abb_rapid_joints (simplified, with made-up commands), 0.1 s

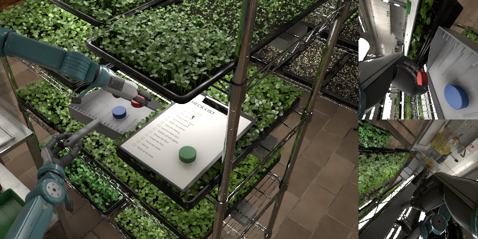R joints 53 -20 -98 56 11 10 -51, 338 365 43, 61 79 -8, -79 60 -11, 12, tips 16 32 124, 21 56 124, 3 63 125. L joints 31 79 -43 101 38 -32 5, 517 497 70, 36 45 -82, -87 48 -12, 36, tips 14 -20 124, 21 -71 125, 4 -71 125. Torso joints 409. Camera 571 -371 812, 6 72 -69, 100 -8 0
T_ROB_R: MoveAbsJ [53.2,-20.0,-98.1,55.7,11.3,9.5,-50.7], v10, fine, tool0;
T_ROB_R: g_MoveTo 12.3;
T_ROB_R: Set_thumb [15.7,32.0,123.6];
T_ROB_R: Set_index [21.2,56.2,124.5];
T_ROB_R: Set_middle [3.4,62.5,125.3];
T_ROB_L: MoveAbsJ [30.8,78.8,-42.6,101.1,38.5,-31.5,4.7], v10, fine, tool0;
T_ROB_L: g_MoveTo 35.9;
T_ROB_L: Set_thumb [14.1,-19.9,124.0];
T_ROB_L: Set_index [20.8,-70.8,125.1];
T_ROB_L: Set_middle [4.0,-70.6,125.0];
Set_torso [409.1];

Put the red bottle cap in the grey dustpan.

T_ROB_R: MoveAbsJ [53.0,-20.0,-97.9,55.7,11.3,9.7,-50.8], v10, fine, tool0;
T_ROB_R: g_MoveTo 0.0;
T_ROB_R: Set_thumb [17.9,45.1,119.6];
T_ROB_R: Set_index [20.3,54.3,123.2];
T_ROB_R: Set_middle [4.4,49.7,119.3];
T_ROB_L: MoveAbsJ [28.5,78.1,-44.0,98.6,37.4,-28.8,4.0], v300, fine, tool0;
T_ROB_L: g_MoveTo 21.2;
T_ROB_L: Set_thumb [15.4,-34.4,121.1];
T_ROB_L: Set_index [21.1,-62.0,123.2];
T_ROB_L: Set_middle [4.1,-65.8,124.3];
